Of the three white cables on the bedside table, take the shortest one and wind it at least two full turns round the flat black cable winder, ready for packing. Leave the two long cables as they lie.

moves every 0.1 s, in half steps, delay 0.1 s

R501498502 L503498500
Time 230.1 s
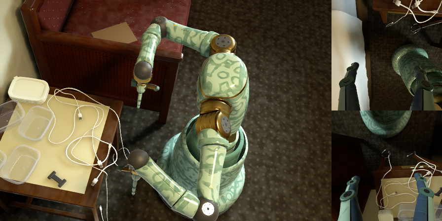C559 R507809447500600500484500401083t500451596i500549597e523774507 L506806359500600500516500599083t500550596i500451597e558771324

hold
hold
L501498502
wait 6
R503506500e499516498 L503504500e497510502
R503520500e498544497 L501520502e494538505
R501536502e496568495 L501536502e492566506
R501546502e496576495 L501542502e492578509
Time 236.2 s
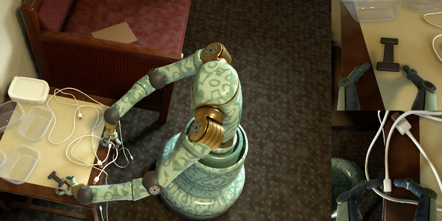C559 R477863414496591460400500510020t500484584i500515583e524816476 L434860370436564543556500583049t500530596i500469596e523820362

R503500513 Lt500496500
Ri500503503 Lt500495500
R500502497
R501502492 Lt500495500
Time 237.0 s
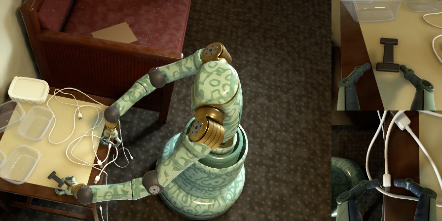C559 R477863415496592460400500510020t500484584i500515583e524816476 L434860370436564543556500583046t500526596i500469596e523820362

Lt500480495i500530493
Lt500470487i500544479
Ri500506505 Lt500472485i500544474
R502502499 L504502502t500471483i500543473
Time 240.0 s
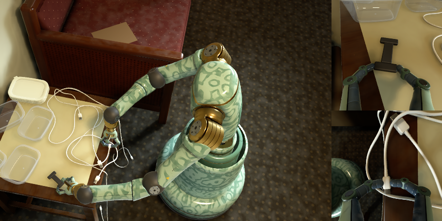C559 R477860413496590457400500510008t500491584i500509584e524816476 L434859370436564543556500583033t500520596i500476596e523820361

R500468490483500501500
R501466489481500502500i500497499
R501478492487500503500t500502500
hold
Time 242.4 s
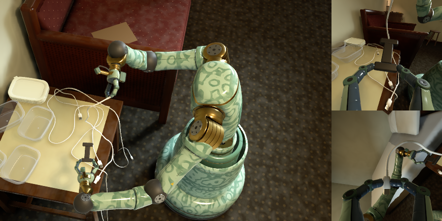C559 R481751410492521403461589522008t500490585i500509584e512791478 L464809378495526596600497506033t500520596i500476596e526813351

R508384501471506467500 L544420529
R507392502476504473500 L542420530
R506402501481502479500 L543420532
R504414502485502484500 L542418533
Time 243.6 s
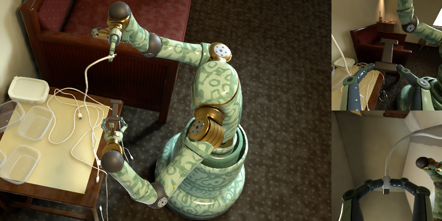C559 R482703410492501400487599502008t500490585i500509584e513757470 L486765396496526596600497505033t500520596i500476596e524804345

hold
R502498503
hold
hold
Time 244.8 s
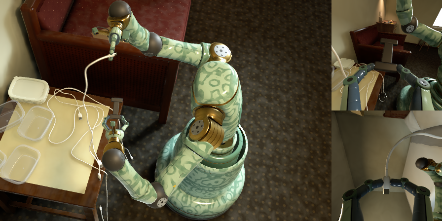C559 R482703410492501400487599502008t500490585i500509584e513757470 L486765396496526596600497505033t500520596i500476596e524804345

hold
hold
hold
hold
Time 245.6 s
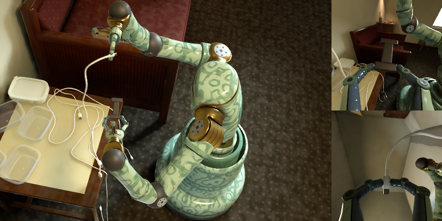C559 R482703410492501400487599502008t500490585i500509584e513757470 L486765396496526596600497505033t500520596i500476596e524804345

hold
hold
hold
hold
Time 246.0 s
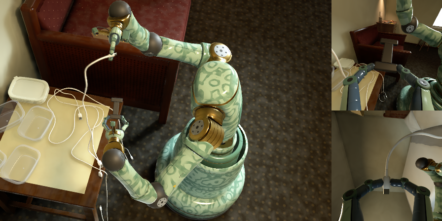C559 R482703410492501400487599502008t500490585i500509584e513757470 L486765396496526596600497505033t500520596i500476596e524804345

hold
hold
hold
hold
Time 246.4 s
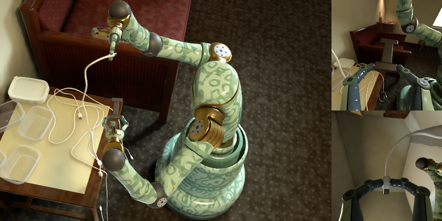C559 R482703410492501400487599502008t500490585i500509584e513757470 L486765396496526596600497505033t500520596i500476596e524804345

hold
hold
hold
hold
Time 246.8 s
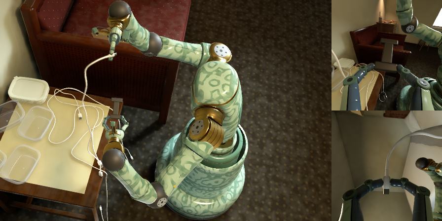C559 R482703410492501400487599502008t500490585i500509584e513757470 L486765396496526596600497505033t500520596i500476596e524804345

R522500503498496504500 L481492505497500500500
R545504502499494508500 L457484506493502501500
R562518501504502530500e491538525 L437472507490502500500
R577536500509512557500e490546536 L424460507486500501500
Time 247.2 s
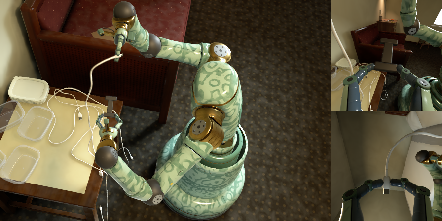C559 R490705410493500400476597502008t500490585i500509584e512761473 L477762397498530595600497504033t500520596i500476596e517797348

R581566499517518579500e491562540 L415440509483500501500
R579598496523522594500 L417422507481502502500t500482493i500525492
R560622496527520596500 L438412506480500501500t500479492i500529489e458366554
R538636500531516590500 L466410499481496502500t500476489i500533485e482370542
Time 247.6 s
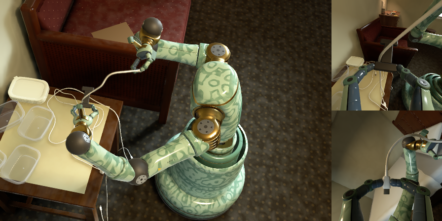C559 R506729409473506404420554526008t500490585i500509584e511776483 L459744398498545589600498504032t500520596i500476596e505773359

R512640511529514579500i500495497 L497416492488494502500t500474487i500537481e503398523
R487640526528514570500i500496498 L524424491496492501500t500481492i500528489
R460630540527518563500 L554434488504490502500t500485495i500523493
R435614547524524560500e557578575 L579446483513492500500
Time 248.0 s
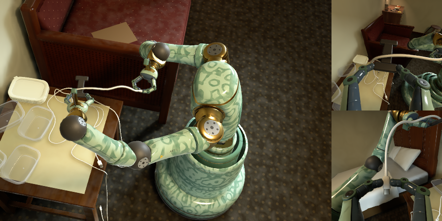C559 R502756415459508409409507541008t500490585i500509584e518798497 L464730395493547588600499509032t500519596i500476596e507759360

R408580542523532564500e546550555 L601462479520502499500
R392548532522534567500 L611480479518510501500
R410518512516526556500 L590492482508514501500t500483494i500526492
R437496494509514544500 L560498488497512500500t500480492i500530488
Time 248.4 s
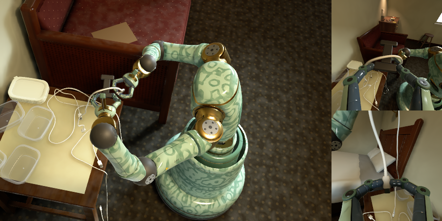C559 R479768420438495422430458558008t500490585i500509584e524805503 L486725391498537593600498503033t500519596i500476597e512766350

R456486486505508535500 L541500493493508501500t500481493i500528490
R467484488503504526500 L532502495493506501500t500485495i500523493
R484488492500502516500 L520500499
R496494498 L508500501
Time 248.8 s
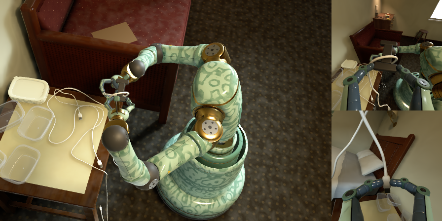C559 R473765418437486423440446559008t500490585i500509584e522805499 L491726390501541591600498499033t500519596i500476597e513767348

hold
R503498500500500500500
hold
hold
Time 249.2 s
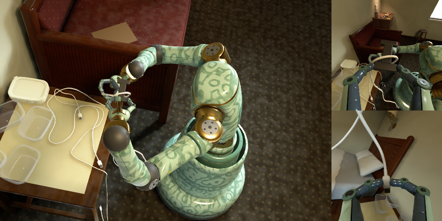C559 R473765418437486423440446559008t500490585i500509584e522805499 L491726389501541591600498499033t500519596i500476597e513767348

hold
hold
hold
hold
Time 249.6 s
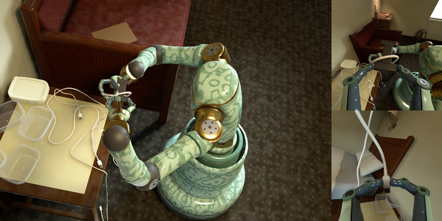C559 R473765418437486423440446559008t500490585i500509584e522805499 L491726389501541591600498499033t500519596i500476597e513767348

hold
hold
hold
hold
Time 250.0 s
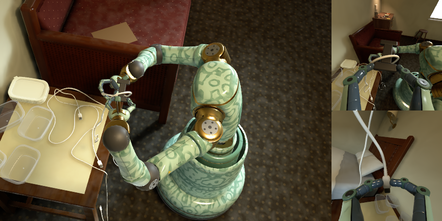C559 R473765418437486423440446559008t500490585i500509584e522805499 L491726389501541591600498499033t500519596i500476597e513767348

hold
hold
hold
hold
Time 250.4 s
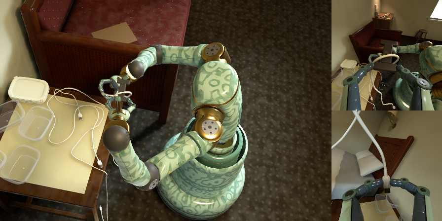C559 R473765418437486423440446559008t500490585i500509584e522805499 L491726389501541591600498499033t500519596i500476597e513767348

hold
hold
hold
hold
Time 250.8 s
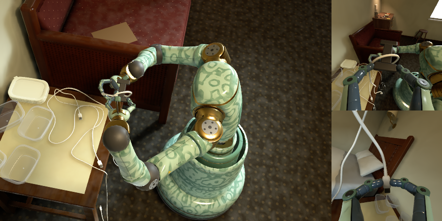C559 R473765418437486423440446559008t500490585i500509584e522805499 L491726389501541591600498499033t500519596i500476597e513767348

hold
hold
hold
hold
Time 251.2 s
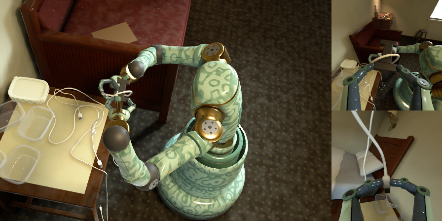C559 R473765418437486423440446559008t500490585i500509584e522805499 L491726389501541591600498499033t500519596i500476597e513767348

hold
hold
hold
hold
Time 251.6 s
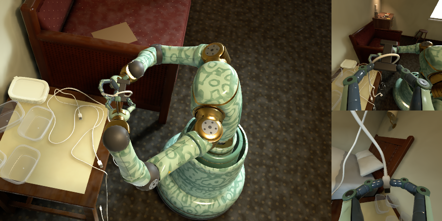C559 R473765418437486423440446559008t500490585i500509584e522805499 L491726389501541591600498499033t500519596i500476597e513767348

hold
hold
hold
hold
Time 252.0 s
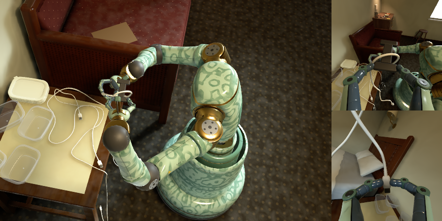C559 R473765418437486423440446559008t500490585i500509584e522805499 L491726389501541591600498499033t500519596i500476597e513767348

hold
hold
hold
hold
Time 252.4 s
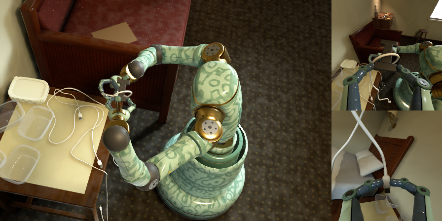C559 R473765418437486423440446559008t500490585i500509584e522805499 L491726389501541591600498499033t500519596i500476597e513767348

hold
hold
hold
hold
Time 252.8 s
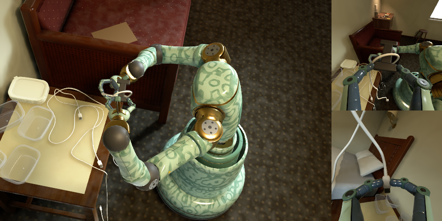C559 R473765418437486423440446559008t500490585i500509584e522805499 L491726389501541591600498499033t500519596i500476597e513767348

hold
hold
hold
hold
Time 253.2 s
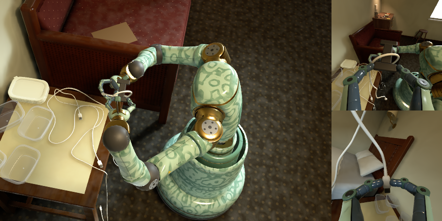C559 R473765418437486423440446559008t500490585i500509584e522805499 L491726389501541591600498499033t500519596i500476597e513767348

hold
hold
hold
hold
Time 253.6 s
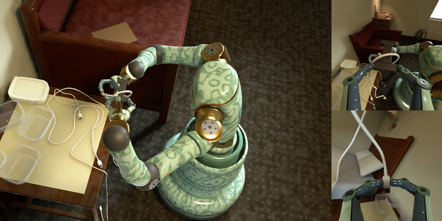C559 R473765418437486423440446559008t500490585i500509584e522805499 L491726389501541591600498499033t500519596i500476597e513767348

hold
hold
hold
hold
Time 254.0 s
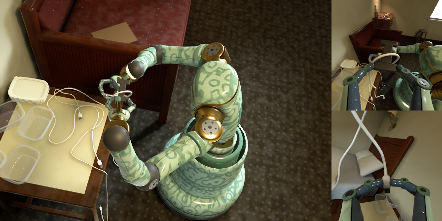C559 R473765418437486423440446559008t500490585i500509584e522805499 L491726389501541591600498499033t500519596i500476597e513767348

hold
hold
hold
hold
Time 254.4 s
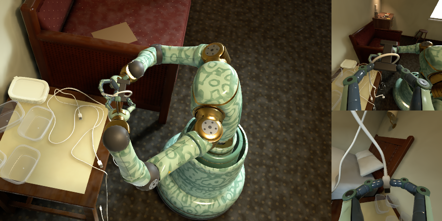C559 R473765418437486423440446559008t500490585i500509584e522805499 L491726389501541591600498499033t500519596i500476597e513767348

hold
hold
hold
hold
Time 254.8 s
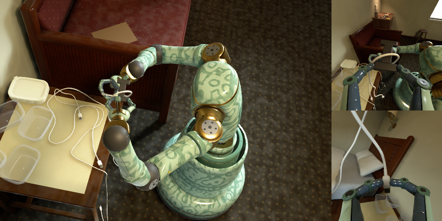C559 R473765418437486423440446559008t500490585i500509584e522805499 L491726389501541591600498499033t500519596i500476597e513767348

hold
hold
hold
hold
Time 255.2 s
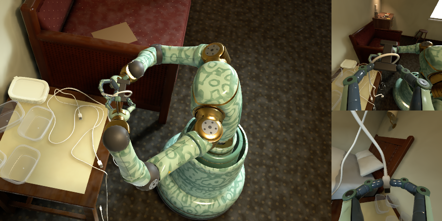C559 R473765418437486423440446559008t500490585i500509584e522805499 L491726389501541591600498499033t500519596i500476597e513767348

hold
hold
hold
hold
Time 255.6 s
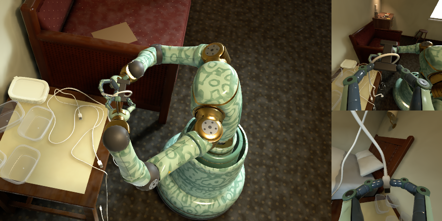C559 R473765418437486423440446559008t500490585i500509584e522805499 L491726389501541591600498499033t500519596i500476597e513767348

hold
hold
hold
hold
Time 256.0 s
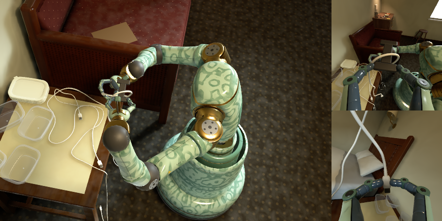C559 R473765418437486423440446559008t500490585i500509584e522805499 L491726389501541591600498499033t500519596i500476597e513767348

hold
R500496500500500503500 L504498502497500500500
R489488493497502512500 L516500500494500499500
R474478483496504524500 L527504499491500502500e513496484
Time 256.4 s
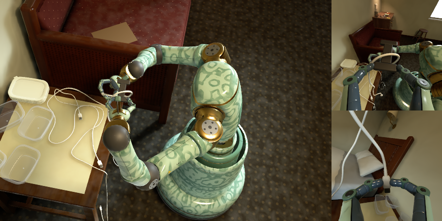C559 R471764417438481424444443560008t500490585i500509584e522805498 L493726389501543590600498499033t500519596i500476597e513766348

R460460473501508537500 L537512496487496503500e526500474
R454440465510516551500 L546522494486492501500e532510467
R457408455522530567500 L546538497487490500500e545524457
R463380450532542579500 L537554499493488501500
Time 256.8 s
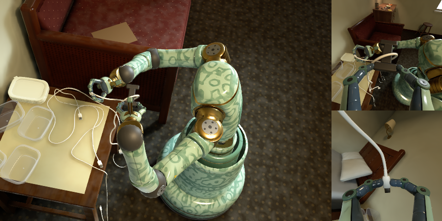C559 R461747408438463431484420558008t500490585i500509584e516799486 L501733388495552586600499506033t500519596i500476597e521768340

R484364454540550583500 L517562502500490500500
R509362463543556583500 L492564506507496499500
R533374471543556583500e485418461 L467558510508502501500
R553392476544554585500 L449552513506506501500e495532504
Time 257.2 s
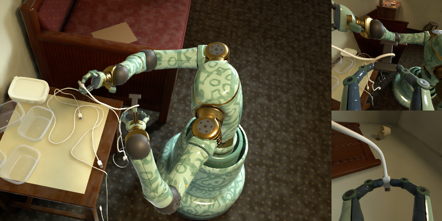C559 R462722400441447440548416527008t500490585i500509584e511781473 L499745389493548587600499508033t500519596i500476597e530777333

R564416485547554585500 L434540517504506499500e468520520
R577442487550552585500 L428526516503504500500
R579470496550550585500 L426514516498502501500
R581490502548548587500 L427502517496498501500
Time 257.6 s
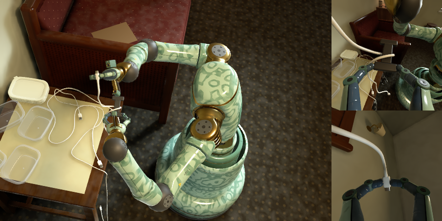C559 R478709397456434438590464474008t500490585i500509584e511768477 L483752392496547588600498505033t500519596i500476597e522780339

R579514509548548587500 L432492518494494499500
R572532514551548587500e515468567 L438484516496492501500
R566550519553546586500e523460574 L446476512498490501500
R560566521554544587500 L455472510503488500500
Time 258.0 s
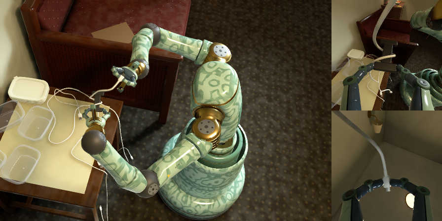C559 R495717400477440423567547443008t500490585i500509584e514760491 L467749395491549587599498512033t500519596i500476597e513776348

R549580520556542586500 L465468510510490500500
R536590517557540585500 L473464508514494502500
R524594514555536582500e532468546 L484462505515500503500
R513592513553530576500 L494462502514506502500
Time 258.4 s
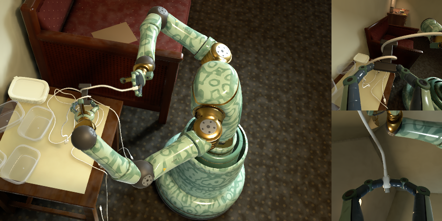C559 R501738403483464408505593463008t500490585i500509584e521753504 L462741396488540591599498514033t500519596i500476597e509772353

R502576509545522564500 L503466500510508500500
R497554505536516548500 L507474499506508501500
R498532504523510533500 L507484499503506500500
R500514503515506519500 L507490502
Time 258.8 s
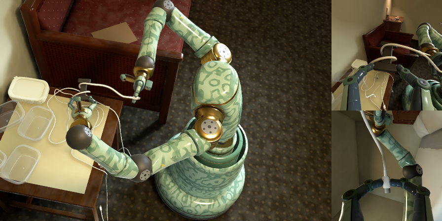C559 R500749404482481403471595486008t500490585i500509584e525748506 L462736396493536593600497508033t500519596i500476597e507768355

R501504502 L504496502500502500500
hold
hold
hold
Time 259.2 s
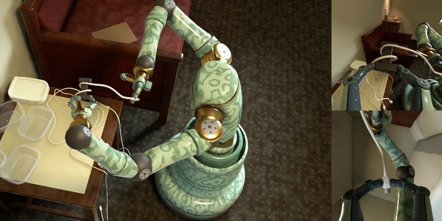C559 R500749404482482403470595488008t500490585i500509584e525747506 L462736396494536593600497508033t500519596i500476597e507768356

hold
R504498499
hold
R504498499
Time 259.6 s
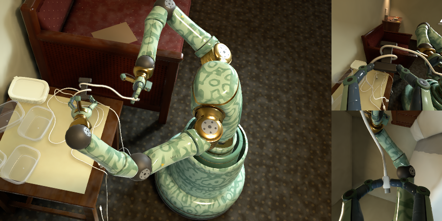C559 R500749404482482403470595488008t500490585i500509584e525747506 L462736396494536593600497508033t500519596i500476597e507768356

hold
hold
hold
hold
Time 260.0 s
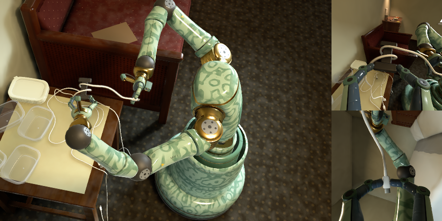C559 R500749404482482403470595488008t500490585i500509584e525747506 L462736396494536593600497508033t500519596i500476597e507768356

hold
hold
hold
hold
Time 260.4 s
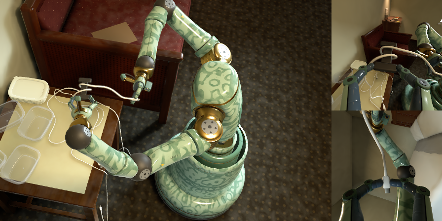C559 R500749404482482403470595488008t500490585i500509584e525747506 L462736396494536593600497508033t500519596i500476597e507768356

hold
hold
hold
hold
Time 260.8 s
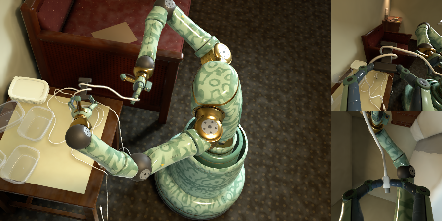C559 R500749404482482403470595488008t500490585i500509584e525747506 L462736396494536593600497508033t500519596i500476597e507768356

hold
hold
hold
hold
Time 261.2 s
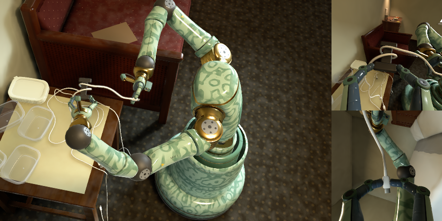C559 R500749404482482403470595488008t500490585i500509584e525747506 L462736396494536593600497508033t500519596i500476597e507768356

hold
hold
hold
hold
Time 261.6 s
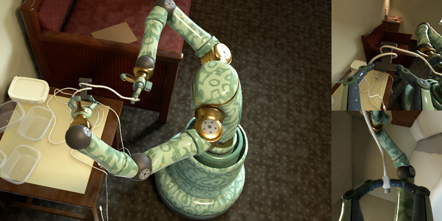C559 R500749404482482403470595488008t500490585i500509584e525747506 L462736396494536593600497508033t500519596i500476597e507768356

hold
hold
hold
hold
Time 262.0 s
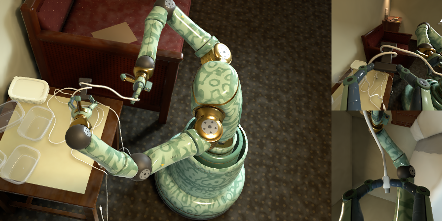C559 R500749404482482403470595488008t500490585i500509584e525747506 L462736396494536593600497508033t500519596i500476597e507768356

hold
hold
hold
hold
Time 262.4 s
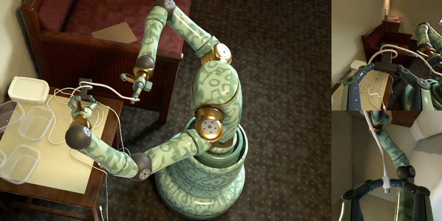C559 R500749404482482403470595488008t500490585i500509584e525747506 L463736396494536593600497508033t500519596i500476597e507768356

hold
hold
hold
hold
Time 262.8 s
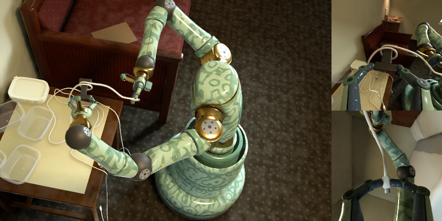C559 R500749404482482403470595488008t500490585i500509584e525747506 L462736396494536593600497508033t500519596i500476597e507768356

hold
hold
hold
hold
